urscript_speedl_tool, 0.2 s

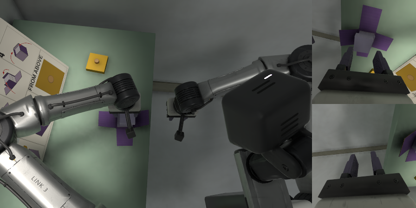R 165 897 289, -2 100 1, -100 -2 -3, 36. L -15 854 283, 3 100 0, -100 3 -3, 54. Base. Camera 1740, 9 94 34, 100 -10 0

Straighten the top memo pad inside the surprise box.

speedl(in_tool([0.002, -0.012, -0.004, 0.01, 0.01, 0.01]), a=5) # right
rq_move(158) # right
speedl(in_tool([0.001, -0.010, 0.001, -0.05, 0.01, 0.00]), a=5) # left
rq_move(38) # left
set_base([0.000, 0.000, 0.00])
